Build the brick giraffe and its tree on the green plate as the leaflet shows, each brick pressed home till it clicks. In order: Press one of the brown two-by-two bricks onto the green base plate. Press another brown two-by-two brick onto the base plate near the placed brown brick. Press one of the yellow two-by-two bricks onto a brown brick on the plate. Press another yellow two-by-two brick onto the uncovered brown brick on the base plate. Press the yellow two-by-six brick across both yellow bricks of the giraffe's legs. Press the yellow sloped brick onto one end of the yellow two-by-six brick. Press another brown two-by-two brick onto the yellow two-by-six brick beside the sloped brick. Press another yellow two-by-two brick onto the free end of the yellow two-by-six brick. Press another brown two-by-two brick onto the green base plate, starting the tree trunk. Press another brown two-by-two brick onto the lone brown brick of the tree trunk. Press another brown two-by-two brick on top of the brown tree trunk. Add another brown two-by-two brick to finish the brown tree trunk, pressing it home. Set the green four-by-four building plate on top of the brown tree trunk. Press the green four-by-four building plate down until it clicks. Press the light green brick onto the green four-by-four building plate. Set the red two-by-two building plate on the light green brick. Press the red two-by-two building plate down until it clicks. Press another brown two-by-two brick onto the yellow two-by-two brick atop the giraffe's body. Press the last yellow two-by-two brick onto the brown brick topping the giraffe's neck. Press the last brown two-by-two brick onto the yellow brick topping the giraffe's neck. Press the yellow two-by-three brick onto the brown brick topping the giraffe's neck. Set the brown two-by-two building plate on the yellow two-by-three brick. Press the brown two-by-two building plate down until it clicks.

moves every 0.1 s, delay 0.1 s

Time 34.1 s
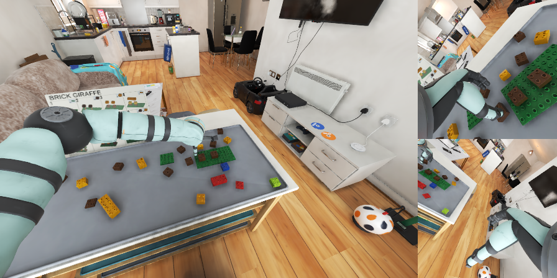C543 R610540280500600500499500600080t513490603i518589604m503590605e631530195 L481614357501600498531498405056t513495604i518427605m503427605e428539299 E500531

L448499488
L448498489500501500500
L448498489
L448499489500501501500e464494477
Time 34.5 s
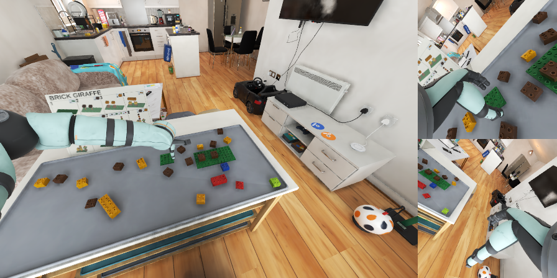C543 R611540280500600500499500600080t513490603i518589604m503590605e631530195 L458613352501600499530498405056t513495604i518427605m503427605e408537291 E500531

L448499489
L448498489499501500500
L448498489500501500500
L449499489500501500500
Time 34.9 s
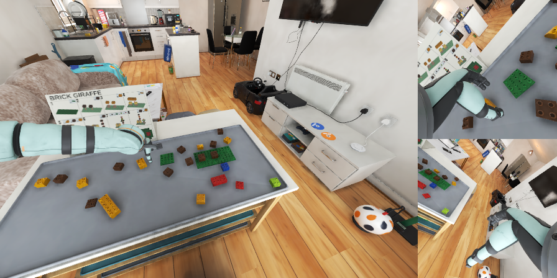C543 R611540280500600500499500600080t513490603i518589604m503590605e631530195 L435613348501600499529498404056t513495604i518427605m503427605e392535280 E500531

L449498489500501500500
L448498489500501501500
L449498489e482496473
L449498489500501500500e486495474
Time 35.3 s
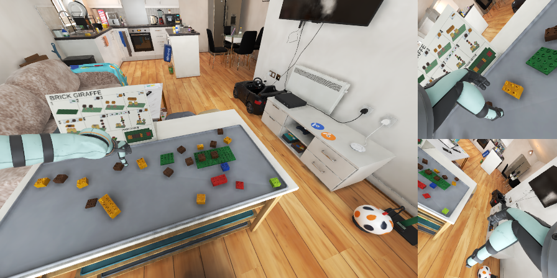C543 R611540280500600500499500600080t513490603i518589604m503590605e631530195 L412613343501600499527499404056t513495604i518427605m503427605e381534266 E500531

L449498489e488496476
L449498489500501500500e490497478
L449498489
L449499489501501501500
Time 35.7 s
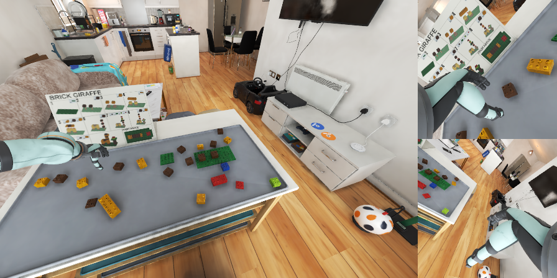C543 R611540281501600500499500600080t513490603i518589604m503590605e632530195 L390613338501600499525499403056t513495604i518427605m503427605e375532254 E500531

L450499489
L450498489500501500500
L449498489500501500500
L449498489
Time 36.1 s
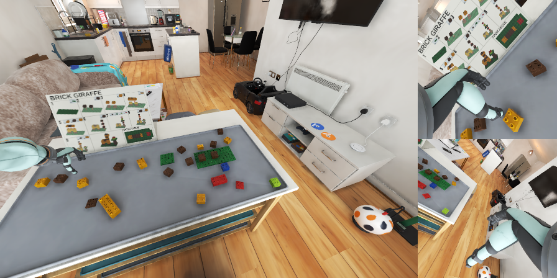C543 R611540281501600500499500600080t513490603i518589604m503590605e632530195 L367613334501600499524499403056t513495604i518427605m503427605e372532247 E500531

L449498489500501501500
L450499489
L451501489501501501500
L454503490
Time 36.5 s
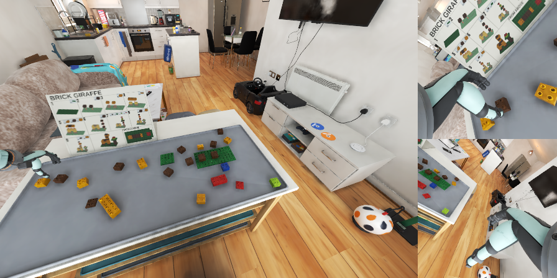C543 R611540281501600500499500600080t513490603i518589604m503590605e632530195 L344613329501600499523499403056t513495604i518427605m503427605e371536245 E500531

L462507492500501500500
L472511494500501500500
L485512496e500523505
L496511498e500515501
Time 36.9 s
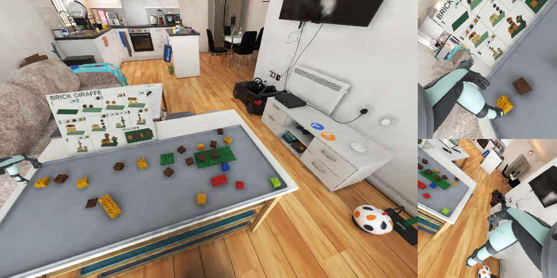C543 R611540281501600500499500600080t513490603i518589604m503590605e632530195 L327617326501600500522500402056t513495604i518427605m503427605e371545249 E500531

L500506498
hold
hold
hold
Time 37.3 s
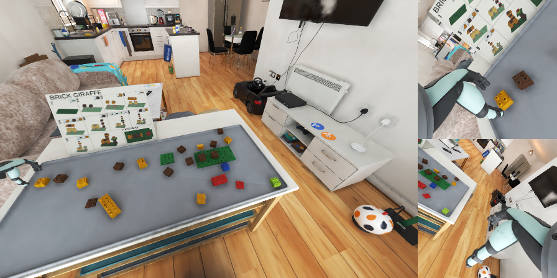C543 R611540281501600500499500600080t513490603i518589604m503590605e632530195 L326620325500600500522500402056t513495604i518427605m503427605e371549249 E500531

hold
L501498500
L502498500
L502498500
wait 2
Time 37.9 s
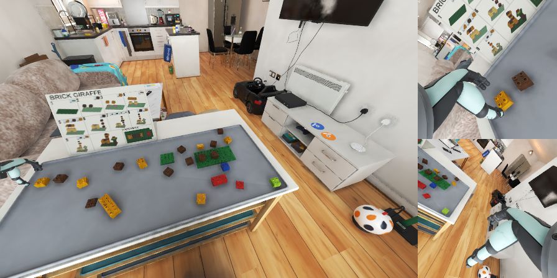C543 R611540281501600500499500600080t513490603i518589604m503590605e632530195 L326620325500600500522500402056t513495604i518427605m503427605e371549249 E500531

L502506499t500497500i500502500m500502500
L503515498t500491500i500508500m500508500
L502518498t500487500i500512500m500512500e501516500
L501517498t500499500i500502500m500502500e501518500
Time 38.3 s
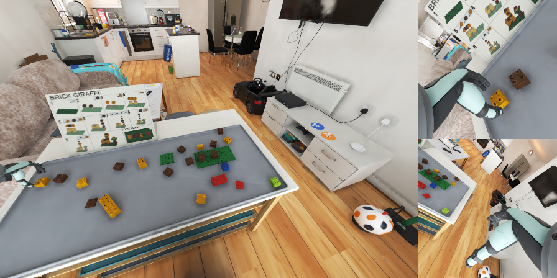C543 R611540281501600500499500600080t513490603i518589604m503590605e632530195 L327624325500600500522500402047t513490604i518431605m503431605e371551250 E500531

L500513498t501489499i500506499m500503500e502514500
L501507499t500499500i500503500m500502500
L500502499t500497500i500505500m500505500
Lt500499500i500501500m500501500
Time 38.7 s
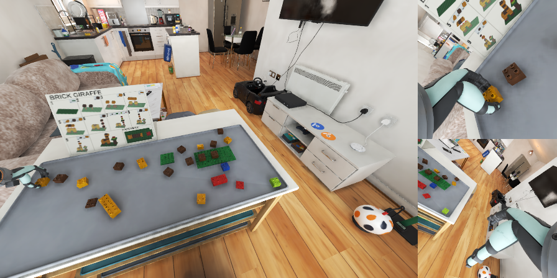C543 R611540281501600500499500600080t513490603i518589604m503590605e632530195 L327630325500600500522500402033t513483604i518438605m503436605e372556250 E500531

L501498499t501483496i500510498m500505499
Lt500499500i500501500m500502500
Lt500497500i500504500
Lt501491498i499509498m500504499
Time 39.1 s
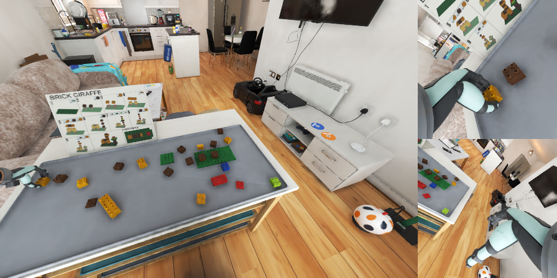C543 R611540281501600500499500600080t513490603i518589604m503590605e632530195 L327630325500600500522500402029t513481604i518439605m503439605e372557250 E500531

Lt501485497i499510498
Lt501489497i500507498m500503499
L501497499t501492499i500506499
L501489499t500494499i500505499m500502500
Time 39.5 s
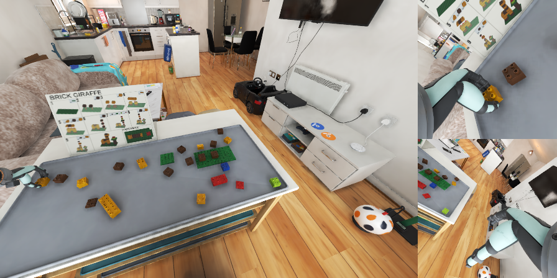C543 R611540281501600500499500600080t513490603i518589604m503590605e632530195 L327630325500600500522500402028t513480604i518441605m503440605e372557250 E500531

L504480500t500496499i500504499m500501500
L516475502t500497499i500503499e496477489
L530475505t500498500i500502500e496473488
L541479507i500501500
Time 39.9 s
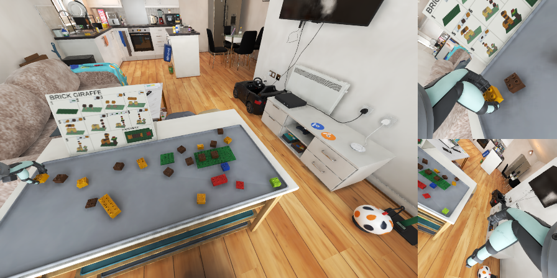C543 R611540281501600500499500600080t513490603i518589604m503590605e632530195 L332622326500600500522500402029t513482604i518441605m503440605e370550247 E500531

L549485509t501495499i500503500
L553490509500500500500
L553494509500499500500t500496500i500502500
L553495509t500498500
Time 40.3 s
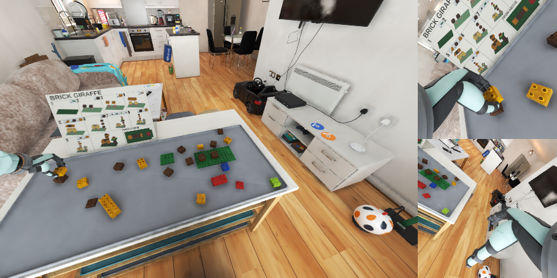C543 R611540281501600500499500600080t513490603i518589604m503590605e632530196 L353617330499600500522500402029t513481604i518440605m503440605e370540244 E500531

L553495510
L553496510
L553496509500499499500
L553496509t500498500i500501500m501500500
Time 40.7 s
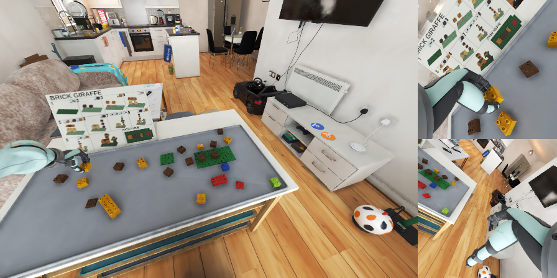C543 R611540281501600500499500600080t513490603i518589604m503590605e632530195 L377616335499600500523500403029t513482605i518440605m503440605e371538246 E500531

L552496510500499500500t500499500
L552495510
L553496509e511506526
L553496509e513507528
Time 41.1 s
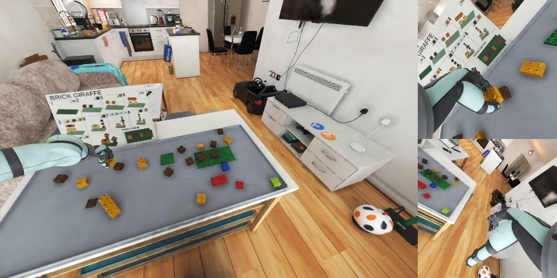C543 R611540281501600500499500600080t513490603i518589604m503590605e632530195 L400614340499600500524500403030t513482605i518440606m504439605e373542254 E500531

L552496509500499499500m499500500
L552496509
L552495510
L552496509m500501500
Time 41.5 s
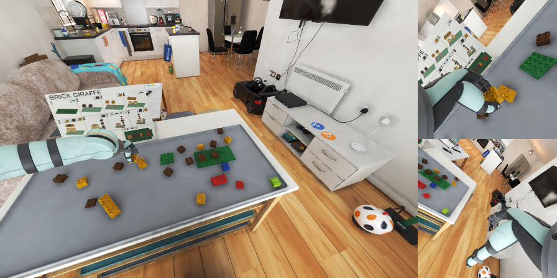C543 R611540280501600500499500600080t513490603i518589604m503590605e631530195 L424613344500600500525500403030t513482605i518440606m503439605e380545267 E500531

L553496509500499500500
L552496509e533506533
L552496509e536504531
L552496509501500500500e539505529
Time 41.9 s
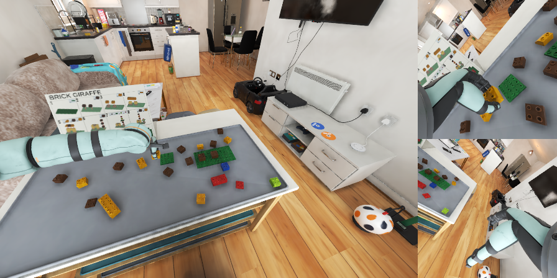C543 R611540280501600500499500600080t513490603i518589604m503590605e631530195 L447612349500600500526500403030t513482605i518440606m503439605e392549281 E500531

L552496509
L551496509
L551496509500499499500
L550498509
